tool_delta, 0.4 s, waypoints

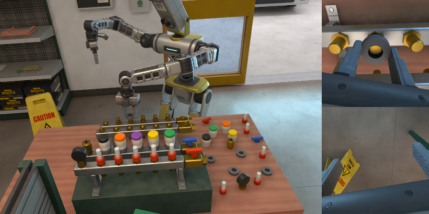R -443 661 1630, 0 100 0, 24 0 -97, 110. L -198 788 1161, 0 100 0, 98 0 -21, 42. Base. Camera 1759, -3 54 84, 100 5 0

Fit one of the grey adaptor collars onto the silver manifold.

R500500500 L500500507500500500490 B500500500
